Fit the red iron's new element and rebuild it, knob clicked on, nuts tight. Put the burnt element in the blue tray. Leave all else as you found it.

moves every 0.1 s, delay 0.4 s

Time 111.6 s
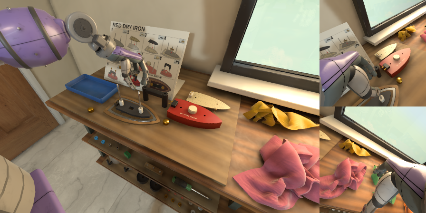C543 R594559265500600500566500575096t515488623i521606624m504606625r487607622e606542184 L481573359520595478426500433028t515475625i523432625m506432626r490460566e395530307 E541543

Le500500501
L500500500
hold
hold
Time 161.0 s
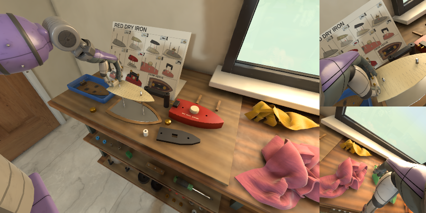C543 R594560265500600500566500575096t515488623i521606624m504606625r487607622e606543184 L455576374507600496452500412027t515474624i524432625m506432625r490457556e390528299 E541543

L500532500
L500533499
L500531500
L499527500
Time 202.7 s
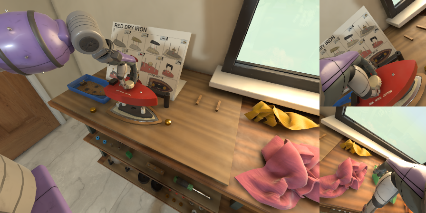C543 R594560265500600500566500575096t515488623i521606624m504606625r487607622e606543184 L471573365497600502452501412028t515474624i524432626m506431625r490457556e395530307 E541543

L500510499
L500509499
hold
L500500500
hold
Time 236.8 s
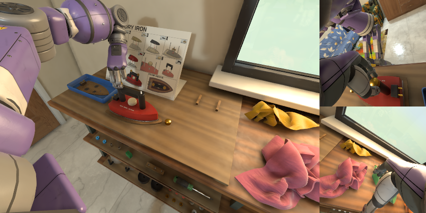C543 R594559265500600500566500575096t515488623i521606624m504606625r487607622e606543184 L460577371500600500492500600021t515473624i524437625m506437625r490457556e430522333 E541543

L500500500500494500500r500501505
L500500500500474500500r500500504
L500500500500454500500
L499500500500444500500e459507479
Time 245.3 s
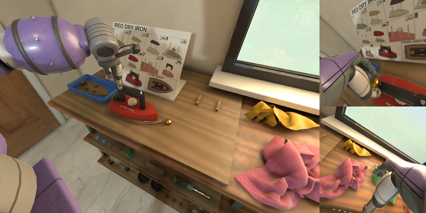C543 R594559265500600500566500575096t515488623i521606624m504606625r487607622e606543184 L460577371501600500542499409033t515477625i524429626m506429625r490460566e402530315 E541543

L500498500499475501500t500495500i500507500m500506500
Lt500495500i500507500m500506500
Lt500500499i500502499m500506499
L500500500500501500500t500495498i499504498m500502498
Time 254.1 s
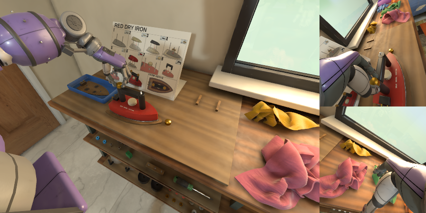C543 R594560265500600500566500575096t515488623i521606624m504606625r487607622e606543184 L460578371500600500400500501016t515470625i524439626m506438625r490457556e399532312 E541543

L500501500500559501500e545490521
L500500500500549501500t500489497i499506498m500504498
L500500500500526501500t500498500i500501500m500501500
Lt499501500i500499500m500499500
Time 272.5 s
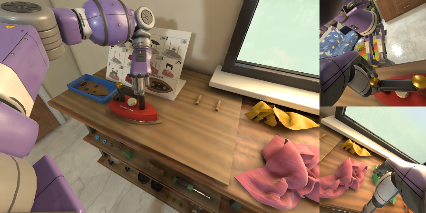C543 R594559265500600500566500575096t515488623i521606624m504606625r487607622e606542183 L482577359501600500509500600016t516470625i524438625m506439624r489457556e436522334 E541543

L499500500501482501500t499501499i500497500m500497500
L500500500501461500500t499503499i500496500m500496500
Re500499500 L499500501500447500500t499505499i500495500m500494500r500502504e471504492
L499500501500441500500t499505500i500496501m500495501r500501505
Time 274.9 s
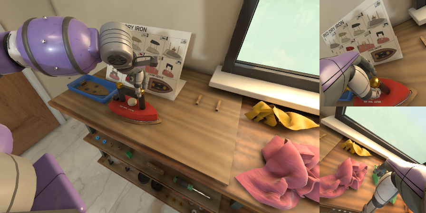C543 R594559265500600500566500575096t515488623i521606624m504606625r487607622e606542183 L482577359501600499502499400033t515477624i524430626m506430625r490460566e407528320 E541543

Lt500496500i500506500m500505500e511496504
Lt500501500i500506500m500505500
L500500500500501501500i499502500m500505500
L501500500500502501500m500503500
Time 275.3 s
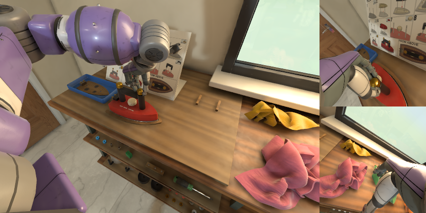C543 R594559265500600500566500575096t515488623i521606624m504606625r487607622e606542183 L482577359501600500575500434025t515474624i524434626m506434625r490460566e427522331 E541543

L501500499500504500500t500491499i499505499m500502499
L501500499500522500500t501486497i499508498m500505497r500500497
L500501500500543500500t501481495i499511496m500508496
L500501500500556500500t501485495r500500497
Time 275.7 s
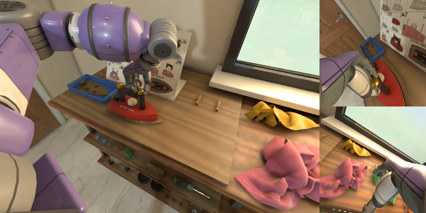C543 R594559265500600500566500575096t515488623i521606624m504606625r487607622e606542183 L482577359500600500583500444021t515474625i524439626m506439626r490460566e430521332 E541543

L500500500500558500500t501483495i498511496r500500497
L500500499500559500500
L500500499500558500500r500500497
L500500499499557499500t502484495r500499497
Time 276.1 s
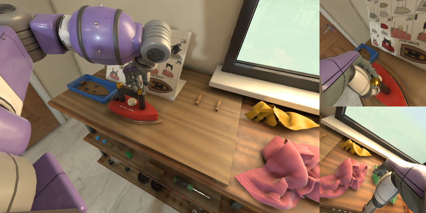C543 R594560265500600500566500575096t515488623i521606624m504606625r487607622e606542183 L482577359500600500562500421017t515471624i524439626m506439625r490460564e423523330 E541543

L500500499499555499500e474514471
L499500499500553499500r500499497
L499500499500551499500
L499500499499551499500
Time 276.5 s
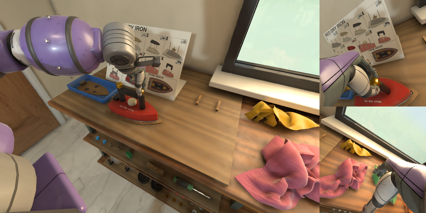C543 R594559265500600500566500575096t515488623i521606624m504606625r487607622e606542183 L482577359499600500485500401017t515471624i525439626m506439625r490460560e405529317 E541543

L500500500499551499500m500509496r500499499
L500500500499551500500
L500500499499553500500
L499500499499557500500e532485530
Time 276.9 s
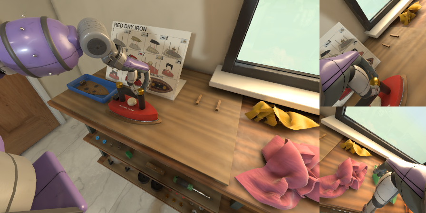C543 R594559265500600500566500575096t515488623i521606624m504606625r487607622e606542183 L482576359499600501421500439017t515470624i525439626m506439625r490458557e397532310 E541543

Re499501502 L499500499499558500500
Re500503500 L499500500500559500500e545482532
L499500500500559500500
L499499500501559501500
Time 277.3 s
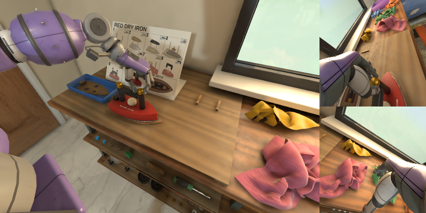C543 R594559265500600500566500575096t515488623i521606624m504606625r487607622e606542183 L482576359500600501400500508017t516471624i525439626m506439625r490458556e403530316 E541543

L500500500501557501500e546492520
L499500500500559501500
L499500500500558501500e536494511
L500500500500553501500t501488497i498507498m500506498
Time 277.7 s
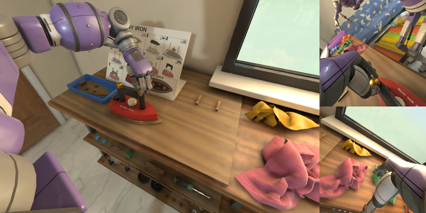C543 R594560265500600500566500575096t515488623i521606624m504606625r487607622e605543184 L482577359501600500439500579017t515471624i525439626m506439625r490458556e420524328 E541543

L500500500500531500500t500496499i499502499m500502499
L500500500500509500500t500501500i500499500m500499500
Lt500501500i500499500m500498500
Lt500501500i500498500m500498500
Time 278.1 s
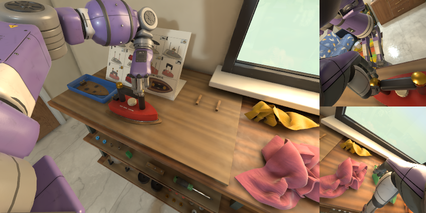C543 R594559265500600500566500575096t515488623i521606624m504606625r487607622e605543184 L482577359500600500517500598017t515471624i525440626m506439625r490458556e437521335 E541543

Lt500502500i500498500m500498500
Lt500506500i500492500m500493500r500501502
Li500492500r500501505
Lt500503500r500502506
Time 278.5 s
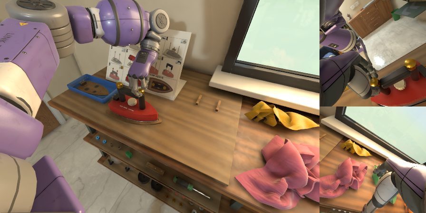C543 R594559265500600500566500575096t515488623i521606624m504606625r487607622e606543184 L482577359500600500542500591021t515473624i525438626m506437625r490458556e441521336 E541543

L500500500500498500500t500499500r500502506
L500500500500479500500i499500500r500501505e493499498
L500500500500457500500
L499500500500445500500r500500502
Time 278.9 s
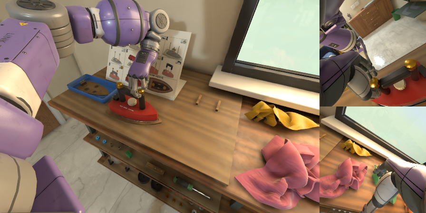C543 R594559265500600500566500575096t515488623i521606624m504606625r487607622e606543184 L482577359500600500542500591033t515478624i524430626m506431625r490459559e441521336 E541543

L499500500500442499500r500500501e462504487
L500499500500441499500
L501499500500441499500
L500500500500441499500
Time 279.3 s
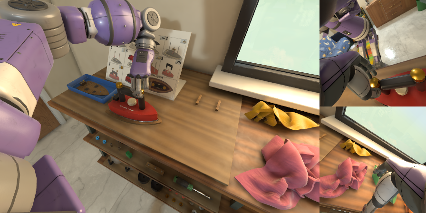C543 R594559265500600500566500575096t515488623i521606624m504606625r487607622e606543184 L482577359499600500505500600032t515477624i524429626m506430625r490460565e437521335 E541543

L500499500500442499500
L500499500500441499500
L500499500500442499500
L500499500501445499500
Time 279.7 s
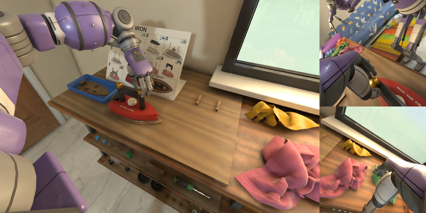C543 R594559265500600500566500575096t515488623i521606624m504606625r487607622e606543184 L482577359499600500429499571032t515477624i523429626m506430625r490460566e420524328 E541543

L501499500501448499500
Re500500500 L501499499501449499500e487510484
L501499499501449499500
L501499500501449499500
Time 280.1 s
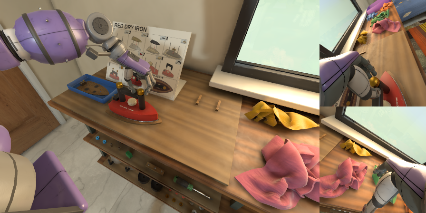C543 R594559265500600500566500575096t515488623i521606624m504606625r487607622e606543184 L482577359499600499400499497032t515477624i523429626m506430625r490460566e403530316 E541543

L501500500500449499500
L501500501500447500500
L500500501500444500500
L500500500500442501500
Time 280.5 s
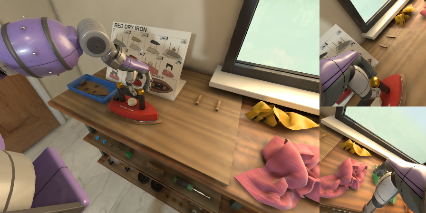C543 R594559265500600500566500575096t515488623i521606624m504606625r487607622e606543184 L482577359499600500428499430032t515477624i523429626m506430625r490460566e397533310 E541543

Re500501500 L500500500500441501500e548479536
L501500500500441501500t500497500i500505500m500504500
L500499500500442501500t500495500i500507500m500505500
L500500499499448502500m500505500e543488520
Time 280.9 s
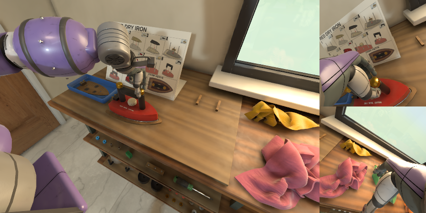C543 R594559265500600500566500575096t515488623i521606624m504606625r487607622e606543184 L482577359501600499496499400032t515477624i523429626m506430625r490460566e404529317 E541543

L500500499499468502500t500496500i500507499m500505500
Lt500501500i500507500m500505500
Lt500501500i500506500m500505500
L500501499499501500500i500500499m500506500
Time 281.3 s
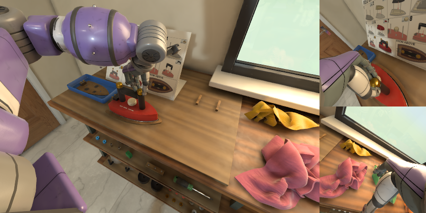C543 R594559265500600500566500575096t515488623i521606624m504606625r487607622e606543184 L482577359501600500571499429025t515474624i524435626m506434625r490460566e423522330 E541543

L501501499500502500500t500498500i500503499m500501500
L501501499500507500500t501491498i499507498m500503498r500500499
L501501499500527500500t501485496i498510497m499506496r500500497
L500501500499546500500t501483495i498512496m499509496
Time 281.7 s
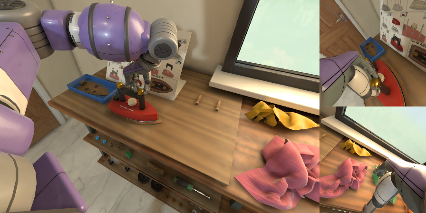C543 R594559265500600500566500575096t515488623i521606624m504606625r487607622e606543184 L482577359500600500583500444020t515474624i524439626m506438626r490460566e430520332 E541543

L500500499499557500500r500500497
L500500499500559500500r500500497
L500500499500560500500m500507497
L500500499500558499500r500500497
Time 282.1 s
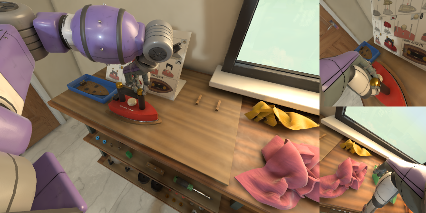C543 R594559265500600500566500575096t515488623i521606624m504606625r487607622e605543184 L482577359500600500567500426017t516471624i524440626m506439625r490460564e427521331 E541543

L500500499500558499500
L500500498500556499500r500499497
L499500499500553499500e486510483
Re500499500 L499500499500551499500
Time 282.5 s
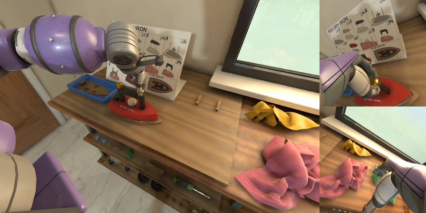C543 R594559265500600500566500575096t515488623i521606624m504606625r487607622e606543184 L482577359499600499492499400016t516471624i525440626m506440625r490460561e408528320 E541543

L499500499500551499500r500499499
L499500499500552499500
L499500499500552500500
L499500500499555500500i497512496r500499499
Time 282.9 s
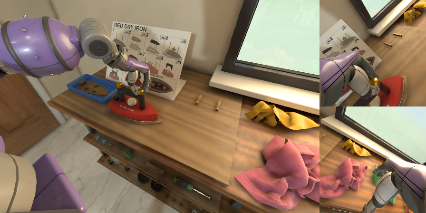C543 R594559265500600500566500575096t515488623i521606624m504606625r487607622e605543184 L482576359499600500425499434016t515471624i525440626m506439625r490459557e397532310 E541543

Re500500501 L499500500499557500500e533485530
L499500500499560500500
L499500500500559500500
L499501500500558500500e547487527
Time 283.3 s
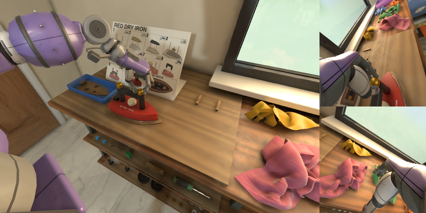C543 R594560265500600500566500575096t515488623i521606624m504606625r487607622e605543184 L482577359499600501400499501016t515471624i525440626m506439625r490458557e401531314 E541543

L499500500500558501500
L499500500500559501500
L500500500500558501500e541494514
L500500500500558501500
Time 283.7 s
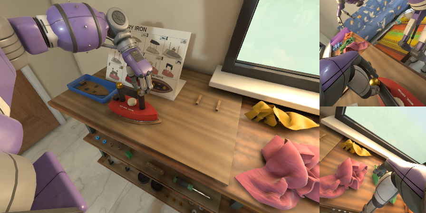C543 R594559265500600500566500575096t515488623i521606624m504606625r487607622e605543184 L482577359501600500434500575016t515471624i524440626m506439625r490457556e416525326 E541543

L500500500500549501500t501491498i498507498m500504499e526492506
L500500500500527500500t500498500i500501500m500501500
Lt500501500i500499500m500499500
L500500500500499500500i500499500m500498500
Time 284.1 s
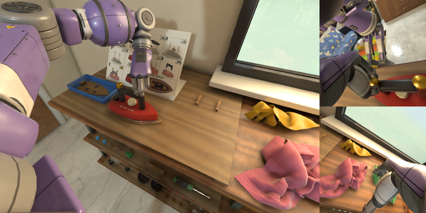C543 R594560265500600500566500575096t515488623i521606624m504606625r487607622e606543184 L482577359500600500511500599016t515471624i524440626m506439625r490457556e435522334 E541543

Lt500501500i500498500m500497500
Lt500502500i500497500m500497500
Lt500507500i500490500m500492500r500501503
Lt500506500i500491499r500501505
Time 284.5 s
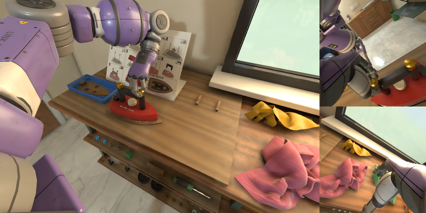C543 R594560265500600500566500575096t515488623i521606624m504606625r487607622e606543184 L482577359500600500543500590019t515473624i524439626m506439625r490457556e441520336 E541543

Lt500503500r500501505
Lt500498500i500498500r500501506
L500500500500498500500r500501505
L500500500501481500500m501500500r500501504
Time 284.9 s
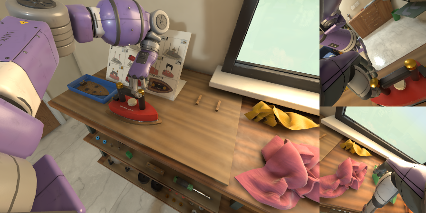C543 R594560265500600500566500575096t515488623i521606624m504606625r487607622e606543184 L482577359500600500542500591029t515477624i524433626m506433625r490458557e441520336 E541543

L500500501501460500500i499501500
L499500501500445500500r500500501
L499500500500442499500e463504487
L499500499500441499500
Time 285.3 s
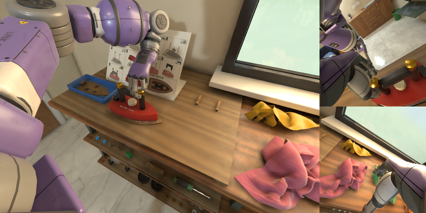C543 R594560265500600500566500575096t515488623i521606624m504606625r487607622e606543184 L482577359500600500540500592033t515477624i524429626m506429625r490459564e441520336 E541543

L500500499500442499500
L500500500500441499500
L500500500500442499500
L500499500500441499500
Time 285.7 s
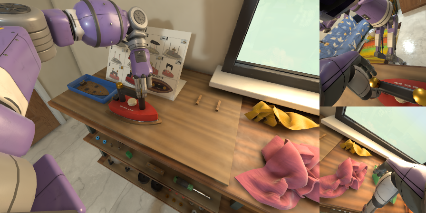C543 R594560265500600500566500575096t515488623i521606624m504606625r487607622e606543183 L482577359499600501466499594032t515477624i523429626m507430625r490460566e430522333 E541543

L500499500500440499500
L500499500500444499500
L500500500501447499500e478513475
L501500500501449499500
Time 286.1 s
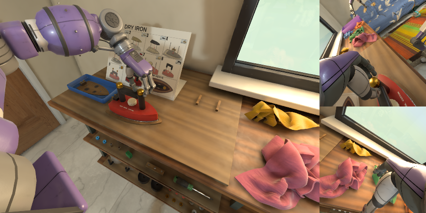C543 R594559265500600500566500575096t515488623i521606624m504606625r487607622e606543184 L482577359499600500408499539032t515477624i523430626m507430625r490460566e411526323 E541543

L501500500501449499500
L500499500501449499500
L500499500501448500500
L501500500500447500500
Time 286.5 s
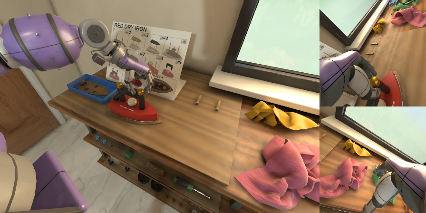C543 R594559265500600500566500575096t515488623i521606624m504606625r487607622e606543184 L482577359499600500407499463032t515477624i523430626m507430625r490460566e399532312 E541543

L501500500500443500500
Re500500499 L500500500500442500500e539481535
L500500500500441501500
L499499501500441501500t500497500i500504500m500503500
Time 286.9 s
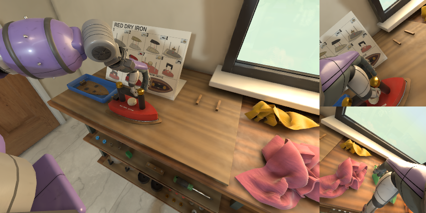C543 R594559265500600500566500575096t515488623i521606624m504606625r487607622e606543184 L482577359500600500455500411032t515477624i523430626m507430625r490460566e398532311 E541543

L500501499499440502500t500495500i500507500m500505500
L500500499499445502500m500505500e547489522
L500500499500465502500t500496500i500507500m500506500
Lt500496500i500507500m500506500
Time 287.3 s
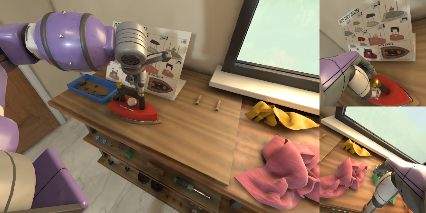C543 R594559265500600500566500575096t515488623i521606624m504606625r487607622e606543184 L482577359501600500535499406032t515477624i523430626m507430625r490460566e412525324 E541543

Lt500501500i500507500m500506500
L500500499499501500500t500498499i500503499m500501499
Lt500491498i499505498m499503498r500500499
L501501499499505500500t501484496i499507497m499505497r500500497
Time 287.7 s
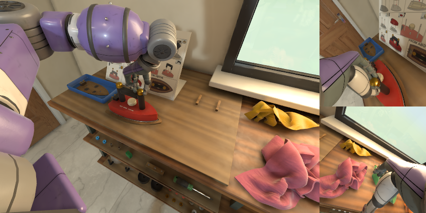C543 R594559265500600500566500575096t515488623i521606624m504606625r487607622e605543184 L482577359500600501583500444021t515472625i523437626m507436626r490460566e429521332 E541543

L500501500500524500500t501481495i498510496m499508497
L500500500500545500500t501483495i498511496r500500497
L499500500500555500500i498511496m500508497r500500497
L500500500500558500500t502483495
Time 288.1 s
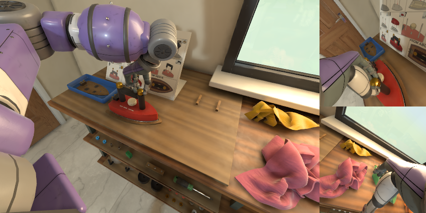C543 R594559265500600500566500575096t515488623i521606624m504606625r487607622e606543184 L482577359500600500582500443018t515472624i524439626m506438625r490460565e430521332 E541543

L500500499500558500500r500500497
L500500499500559500500
L499500499500557499500t501483495r500499497
L499500499500555499500e475514472
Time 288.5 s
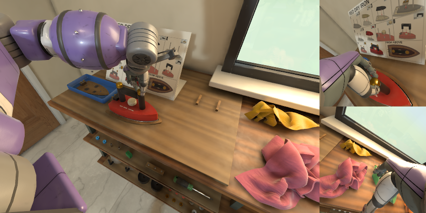C543 R594559265500600500566500575096t515488623i521606624m504606625r487607622e606543184 L482577359500600500534500406017t515471624i524439626m506439625r490459561e418524327 E541543

L499500499500553499500
L500500500500552499500i498512496r500499498
L499500500500550499500
L499500500499551499500
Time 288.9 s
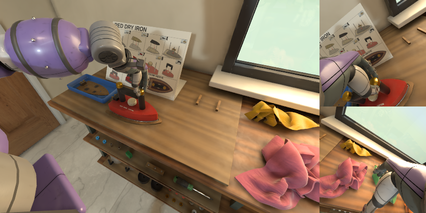C543 R594559265500600500566500575096t515488623i521606624m504606625r487607622e606543184 L482577359499600500455499410016t515470624i524439626m506438625r490459558e401531314 E541543

L500500500499552500500
L500500500499554500500
Re500500499 L500500500499556500500e532483529
L499500500500558500500
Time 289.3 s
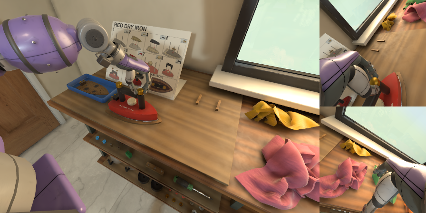C543 R594559265500600500566500575096t515488623i521606624m504606625r487607622e606543184 L482577359499600501407500464016t515470624i525439626m506438625r490458556e397532310 E541543

L499500500500559500500
L500501500500559500500
L500500500500559500500t504483495r500499500e550487525
L500500500500558501500
